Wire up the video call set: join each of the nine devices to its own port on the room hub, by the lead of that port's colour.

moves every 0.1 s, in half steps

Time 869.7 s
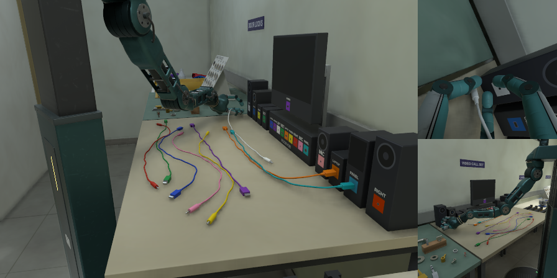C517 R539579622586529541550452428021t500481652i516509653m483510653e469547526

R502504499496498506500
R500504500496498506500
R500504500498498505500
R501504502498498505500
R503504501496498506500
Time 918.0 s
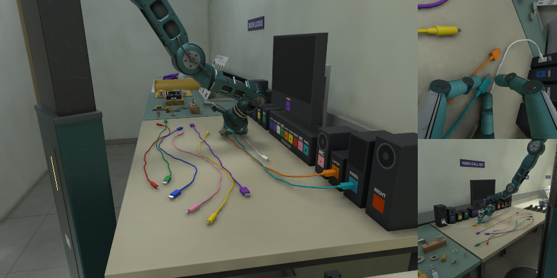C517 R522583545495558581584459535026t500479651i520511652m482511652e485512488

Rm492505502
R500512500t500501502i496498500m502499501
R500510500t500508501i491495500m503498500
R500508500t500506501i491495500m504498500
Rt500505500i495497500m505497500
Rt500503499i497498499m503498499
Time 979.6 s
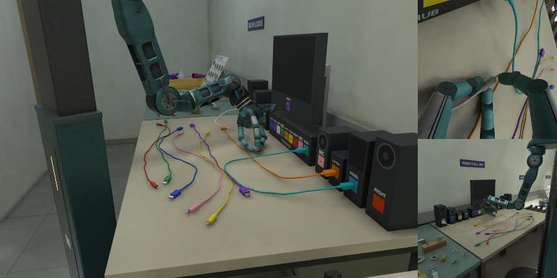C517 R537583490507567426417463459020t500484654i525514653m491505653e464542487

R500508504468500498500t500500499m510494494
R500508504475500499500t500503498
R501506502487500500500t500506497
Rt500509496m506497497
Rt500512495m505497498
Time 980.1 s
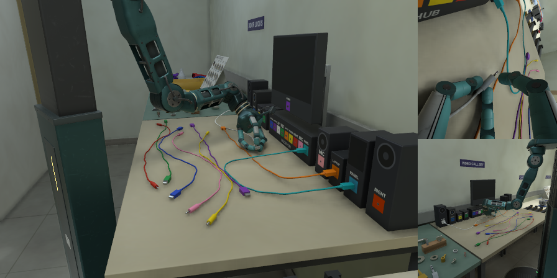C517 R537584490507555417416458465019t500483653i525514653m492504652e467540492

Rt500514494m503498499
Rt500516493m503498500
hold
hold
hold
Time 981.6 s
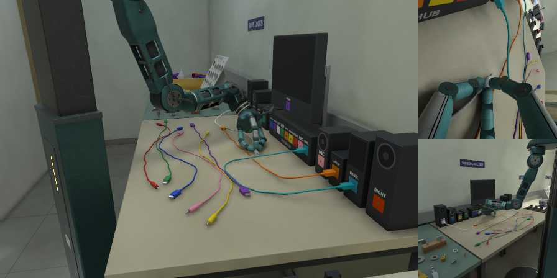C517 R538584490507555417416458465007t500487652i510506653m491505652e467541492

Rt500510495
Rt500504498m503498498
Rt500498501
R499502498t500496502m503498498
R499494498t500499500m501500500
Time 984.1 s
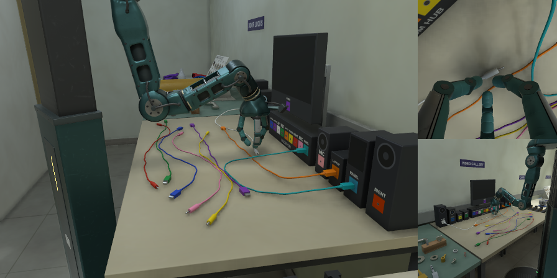C517 R536580489500600499417499444020t500482652i516509653m484509653e459544476

R504512500
R500512500
hold
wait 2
Ri506503499
hold
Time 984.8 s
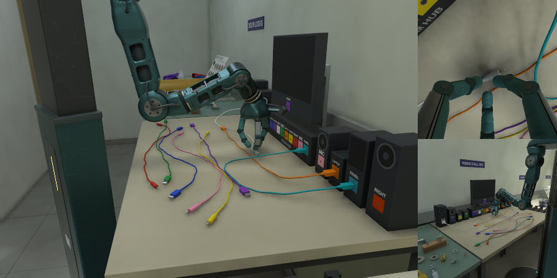C517 R537581489500600500417500444021t500482652i517510652m484509653e459544476

Ri506504499
Ri508505501
Ri509505501
Ri509505501
hold
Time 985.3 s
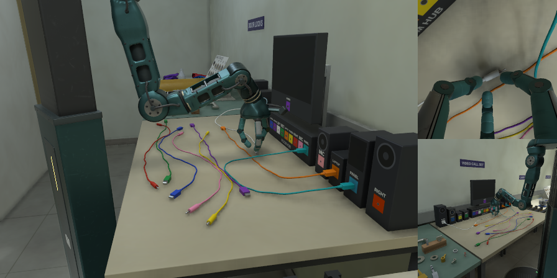C517 R537581489500600500417500444030t500482652i529517652m484509653e459544476

hold
hold
R505506497503502501500
R510510497
R508512498500502500500
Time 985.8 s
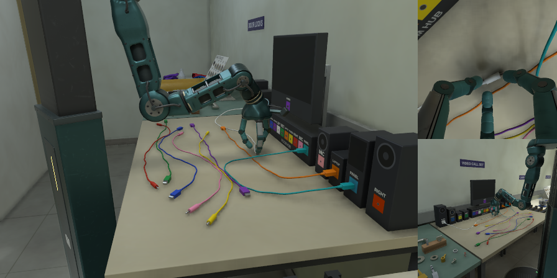C517 R538582489500600501417500445032t500482652i532518653m484509653e460543476

R502512499
R498512501
R498510501
R500508500
R500506500
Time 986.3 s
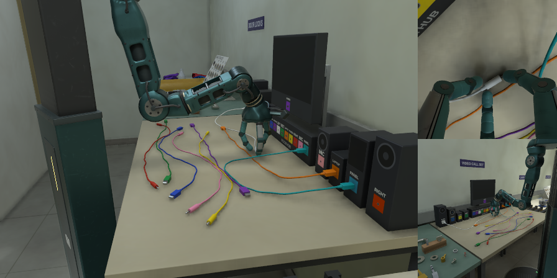C517 R538584489500600501416500445032t500482652i532519653m484509653e459544476

hold
Ri499500499
hold
hold
hold
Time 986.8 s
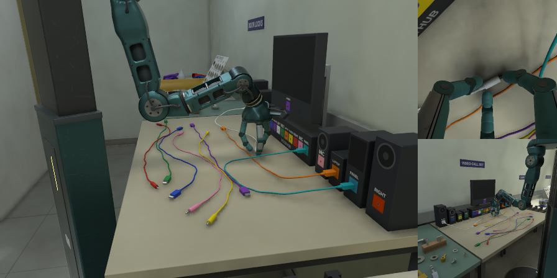C517 R538584489500600501416500445032t500482652i531518652m484509653e459544476

Ri500500501
Ri501500502
R500504500
Ri501500500
Ri500500499
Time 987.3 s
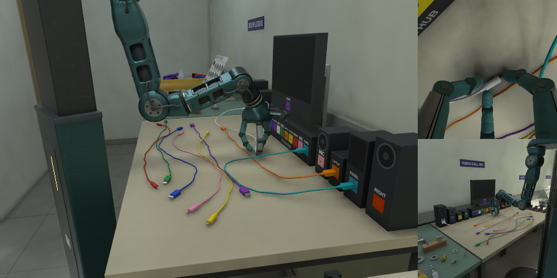C517 R538584489500600501416500445033t500482652i532519653m484509653e459544476

Ri499500498
hold
hold
hold
Rt500506500i500500501m506497500
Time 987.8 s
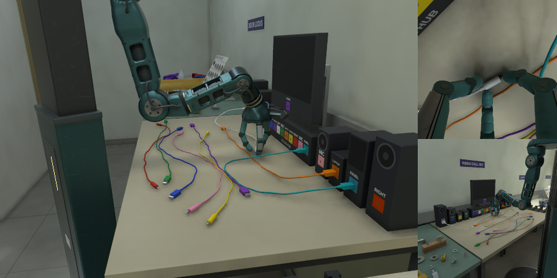C517 R538584489500600501416500445032t500482652i532518651m484509653e459544476

hold
Ri500500502m506497500
Ri500500501m506497499
Rt500502500m506496500
Rt500503500
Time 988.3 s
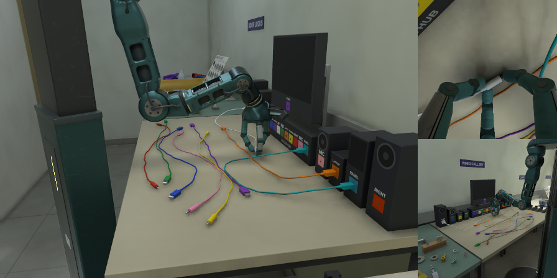C517 R538584489500600500416500445024t500487653i532519653m490506654e459544476

Rt500504499i499500499m507496499
Rt500504498m509495496
R500504500t500504497i498499498m510494494
Rt500501499i497498498m503498497
Rt500499500m499501499
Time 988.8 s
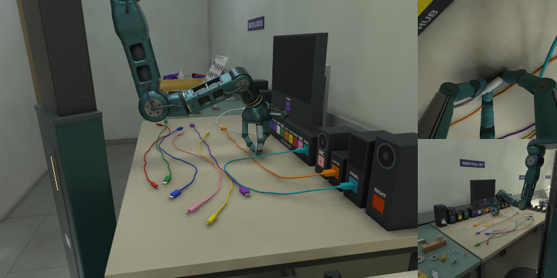C517 R538585489500600501416500445017t500489652i531518651m496502652e459544476

Rt500499501i499499500m497501500
Ri501500501
hold
Ri501501501
hold
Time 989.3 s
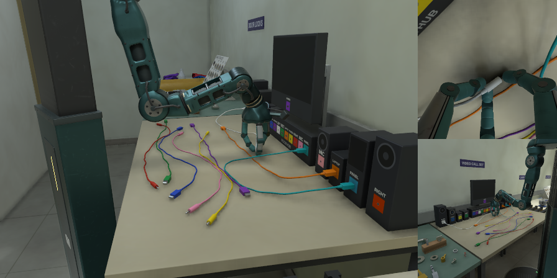C517 R538585489500600501416500445021t500488653i532518652m493504652e459544476

R501502502498500501500
R499502503491500500500
R500500504481500498500
R498500505470500499500
R499500507463500498500
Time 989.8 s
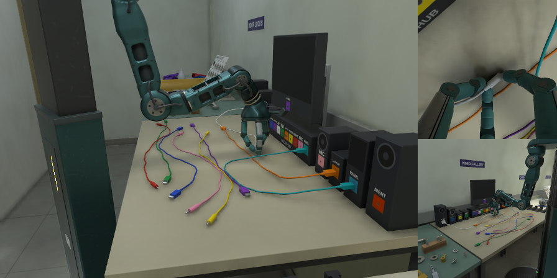C517 R538584489500599485416492446021t500488653i532518652m493504652e460543478

R499502507461500497500
R501502506461500497500
R501502506462500499500
R501504506462500499500
R501504506462500499500
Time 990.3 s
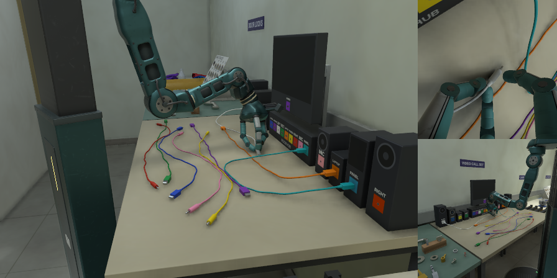C517 R538584490502589454416477451021t500489653i532518652m493504652e463543483

R500504504461500497500t500499500
R498506505461500497500
R498506505462500499500t500498500
R500506504462500499500
R500506504463500498500
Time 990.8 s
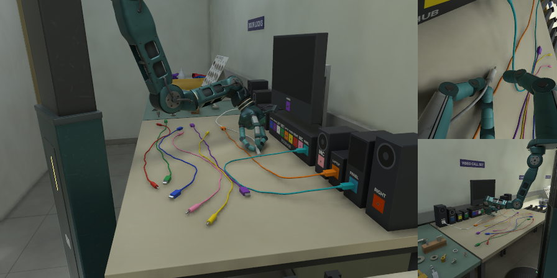C517 R538584490503565424415461464021t500487652i532518652m493504652e467541490

R500506504468500498500
R499506503478500500500
R500504500t500500501
Rt500501501
R500502500500500500500t500502501
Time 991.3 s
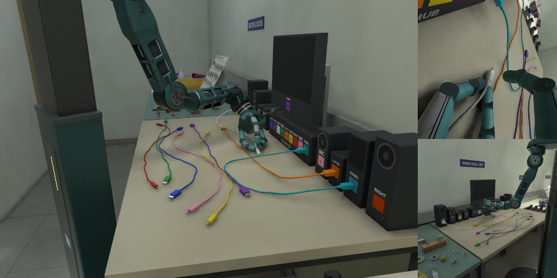C517 R538584491503554416415457469021t500488653i532518652m493504652e469539494

hold
Rt500501499
hold
hold
Rt500500499
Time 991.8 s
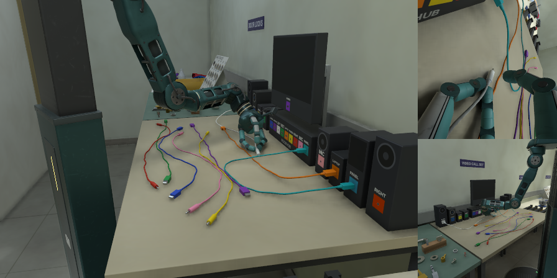C517 R538584491503554416415457469021t500488653i532518652m493504652e469539494

hold
hold
hold
R501502493
R501502484
